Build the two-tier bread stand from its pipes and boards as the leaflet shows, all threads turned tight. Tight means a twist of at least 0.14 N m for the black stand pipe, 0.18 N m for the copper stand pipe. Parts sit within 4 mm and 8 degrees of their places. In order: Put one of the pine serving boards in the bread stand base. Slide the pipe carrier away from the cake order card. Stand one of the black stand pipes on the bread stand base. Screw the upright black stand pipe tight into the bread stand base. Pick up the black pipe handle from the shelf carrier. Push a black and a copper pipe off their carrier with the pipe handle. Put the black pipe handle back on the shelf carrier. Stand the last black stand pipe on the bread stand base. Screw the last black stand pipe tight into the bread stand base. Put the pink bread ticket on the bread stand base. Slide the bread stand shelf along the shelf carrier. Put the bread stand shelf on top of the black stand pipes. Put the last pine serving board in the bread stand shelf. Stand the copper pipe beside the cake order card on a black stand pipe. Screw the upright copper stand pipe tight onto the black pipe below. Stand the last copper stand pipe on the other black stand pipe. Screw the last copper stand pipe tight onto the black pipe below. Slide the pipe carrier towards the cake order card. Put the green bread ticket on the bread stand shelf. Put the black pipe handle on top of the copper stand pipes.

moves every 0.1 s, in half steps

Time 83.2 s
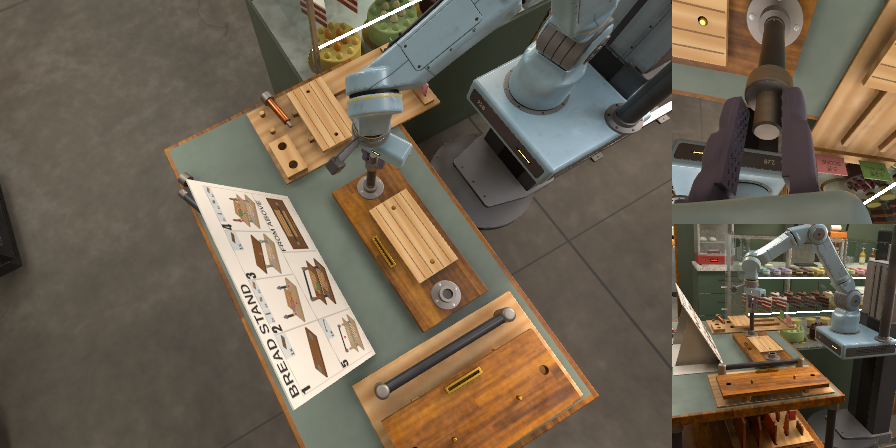C571 R509674343500600499410500545024e574586375

R498500490502386499500
R501500487500384500500
R501500488500382500500
R504500489500382500500
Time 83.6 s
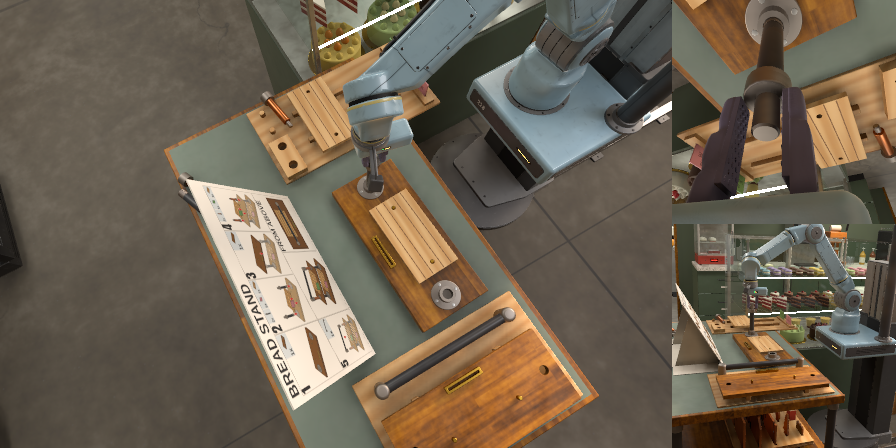C571 R509674341500600500408500460024e570587379

R507500490502382499500e484500527
R510500493502384499500e484500527
R511500495502386499500e487500525
R512500497500390500500
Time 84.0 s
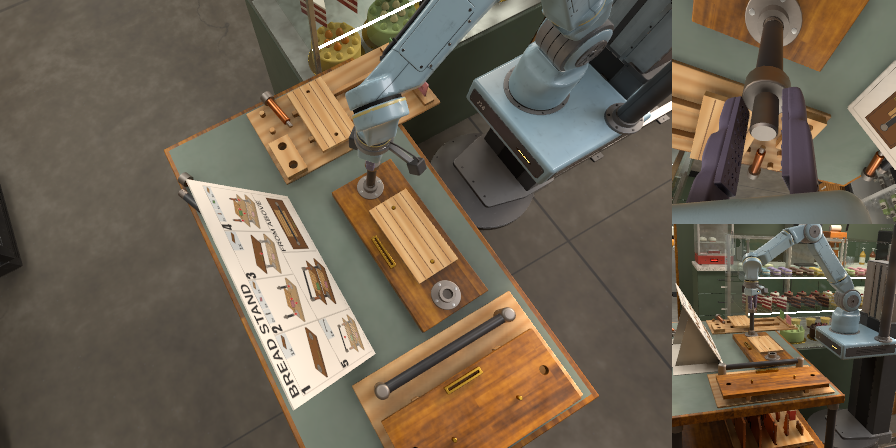C571 R511674339500600500472500404024e567587385

R511500500500388500500
R510500502500388500500
R511502504502390499500
R510502507503390501500
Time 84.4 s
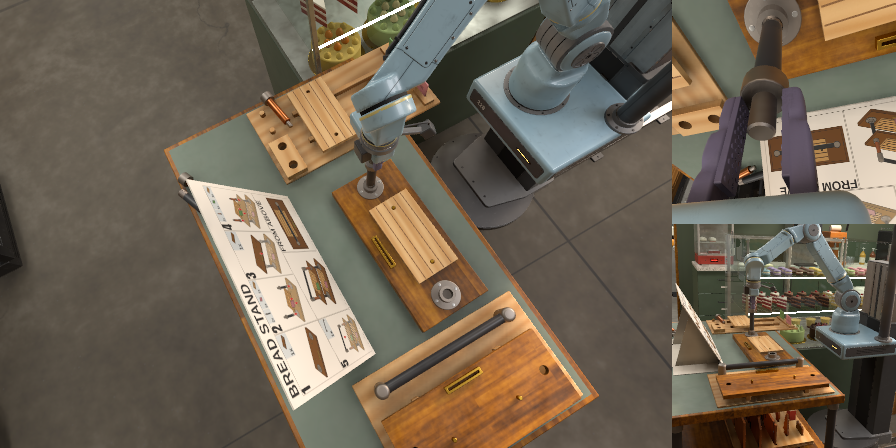C571 R513674340500600500554500416024e565586390

R509500509500390500500
R507498510500388500500
R505500511500394500500
R502500510500394500500e484506532
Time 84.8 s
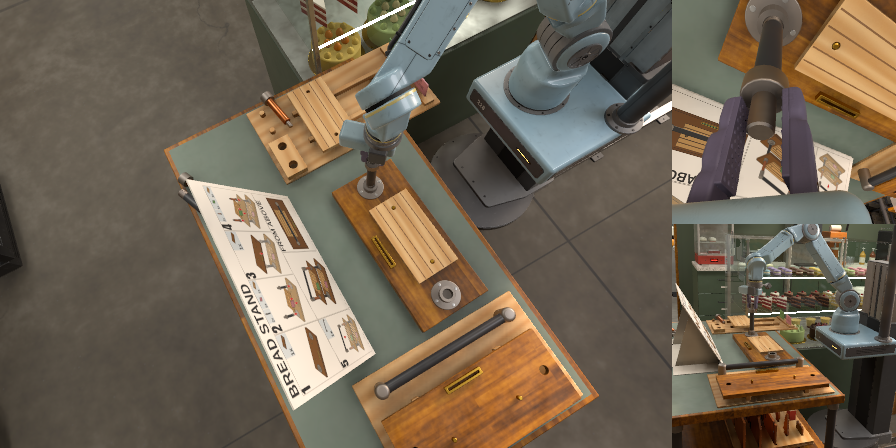C571 R514674342500600500599500483024e563586396

R499500512502396499500e480508533
R497500512502394499500
R495500509500394500500
R494502507500394500500
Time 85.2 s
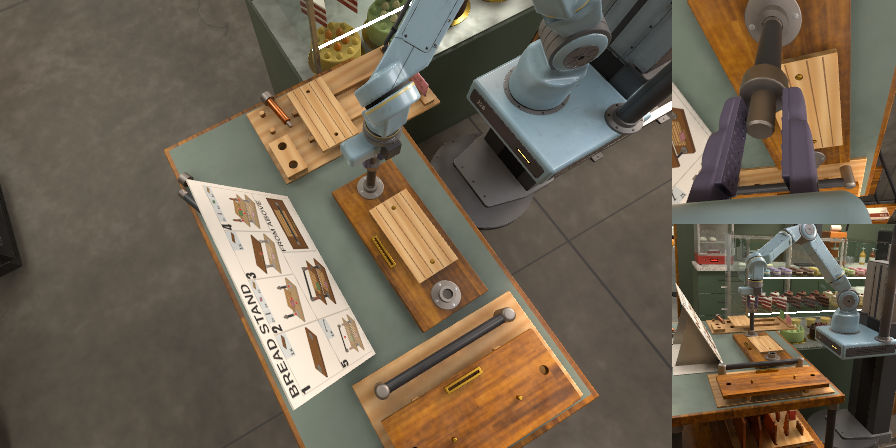C571 R514674344500600500581500559024e558588403

R491500504500396500500
R489500500500396500500
R491500500502422499500
R497500497500464500500
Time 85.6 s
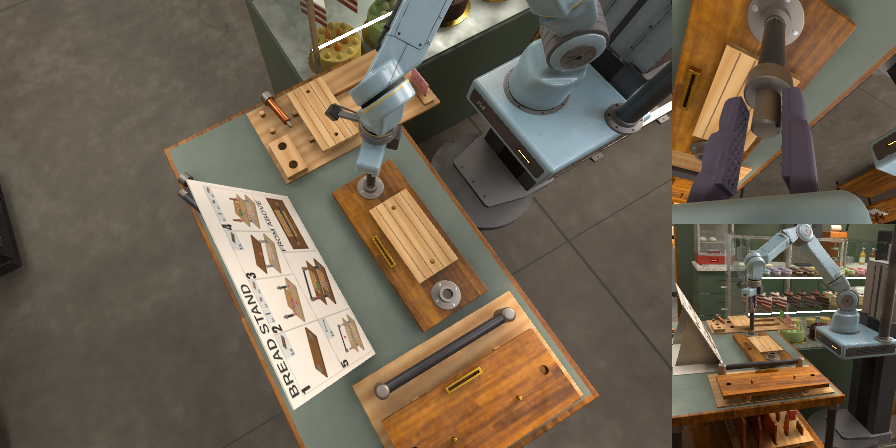C571 R512674345500600500522500597024e554591406

R499500498500490500476
R500500500
hold
hold
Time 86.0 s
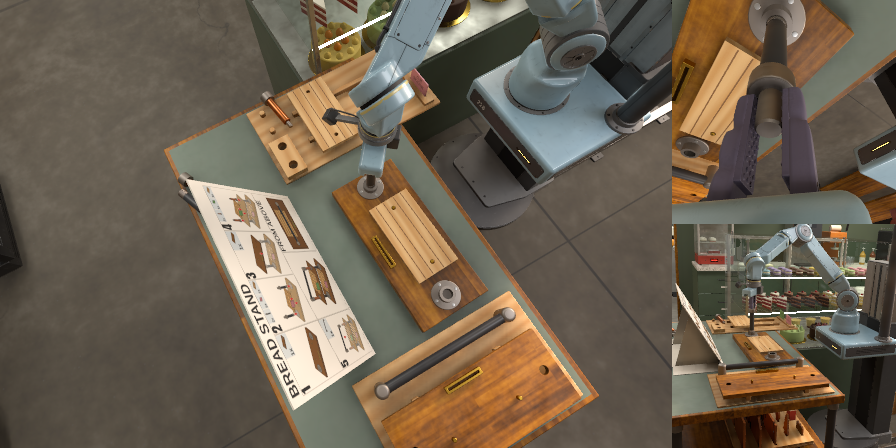C571 R512674344499600500518500598015e554592406

R502500499500526500500
R504500498500568500500
R505500498498596501500e515490484
R507500497498606501500
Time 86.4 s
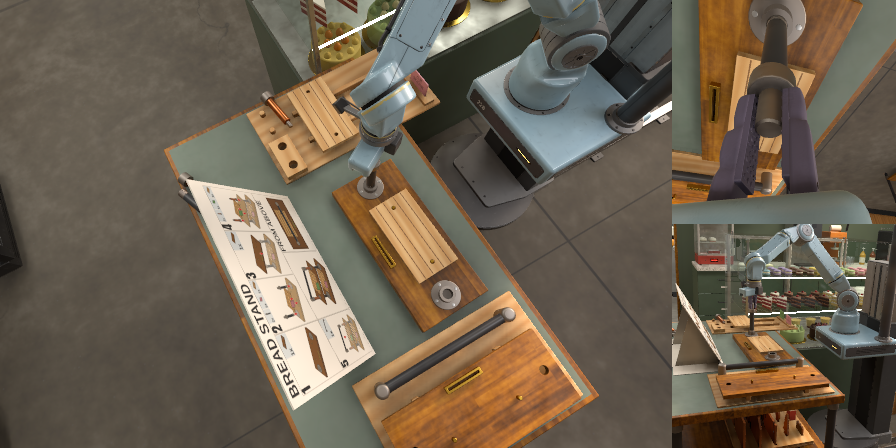C571 R512674344500600500558500582015e556590404

R505500496498604501500
R504500494498608501500
R504500494500610500500
R502500495500608500500
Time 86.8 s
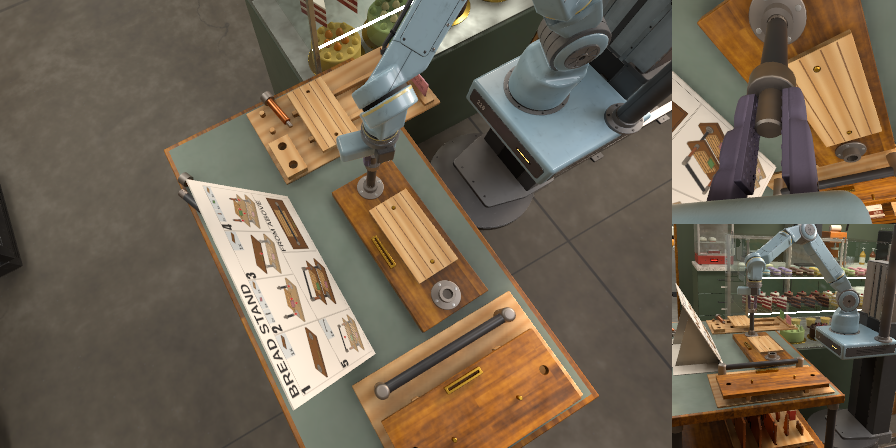C571 R513674342500600500599500516015e560588399

R502500495498608501500
R500500496498606501500
R500500496500610500500
R498500496500612500500e512498477
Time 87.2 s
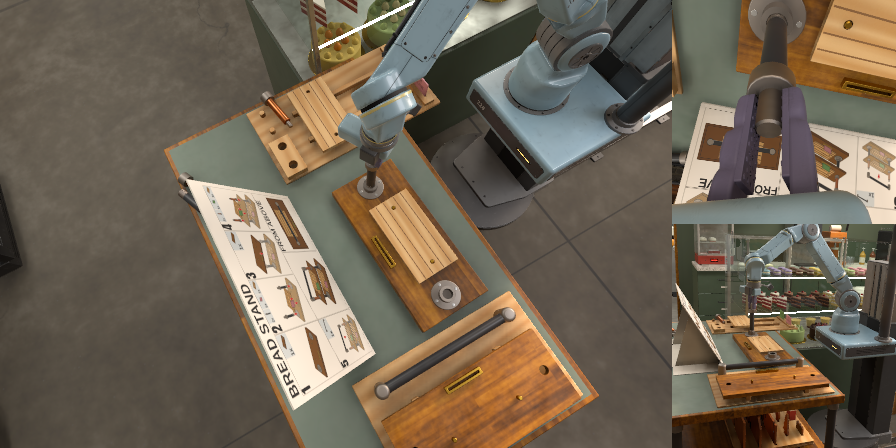C571 R512674341500600500579500438015e564587393

R498500496500612500500
R497500497500612500500
R497500497500612500500
R497500499500610500500
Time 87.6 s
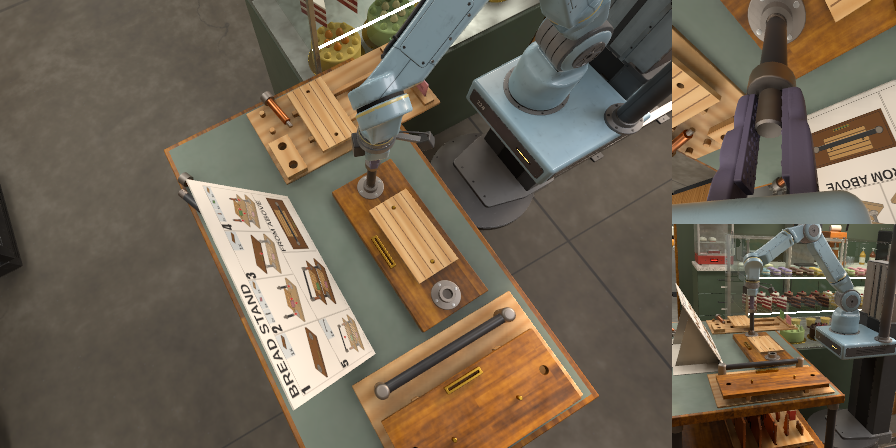C571 R511675340500600500516500401015e566586388

R496500502500610500500
R496500502498610501500
R499500503498612501500
R499500503498612501500
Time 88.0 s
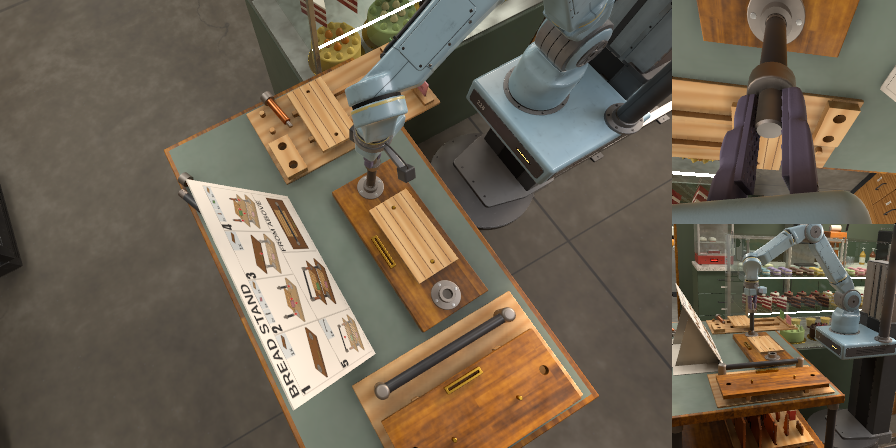C571 R510675341500600500430500428015e569586382

R500500504498614501500e511500482
R500500504498612501500
R502500504498612501500
R503500503498612501500
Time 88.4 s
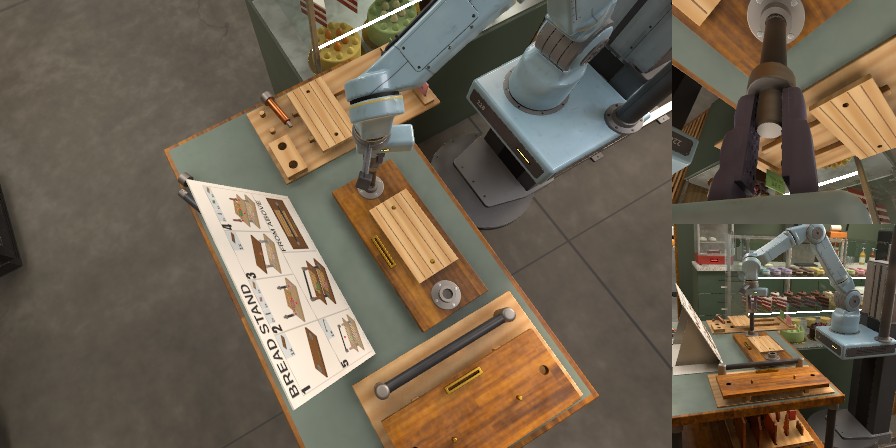C571 R509675343500600500400500506015e572586378

R504500505498612501500
R506500504498610501500
R505500502499614503500
R507500501499612503500
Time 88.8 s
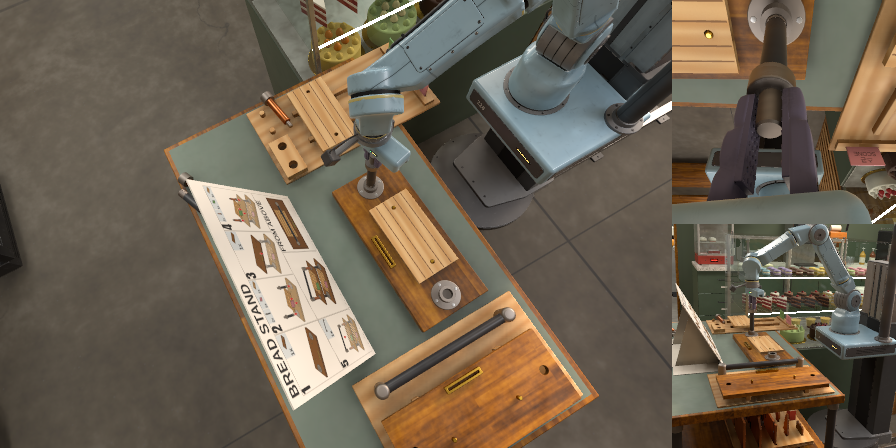C571 R510675344501600500438501578015e576587372

R504500500499574503500
hold
hold
R499500498500500500500
hold
